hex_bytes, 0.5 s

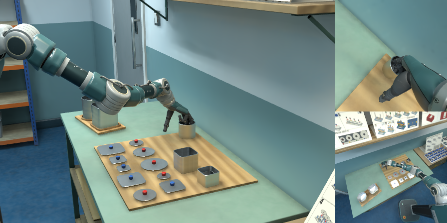R 28 631 1673, -6 100 -1, 87 6 50, 85, tips 15 -12 123, 21 105 125, 4 72 122, -13 105 122, -21 37 55. Base. Camera 1510, -1 32 95, 100 2 0

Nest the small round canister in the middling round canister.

8008008008008008000698008008007EC7F57FF7F989E808800800800800800800800800800
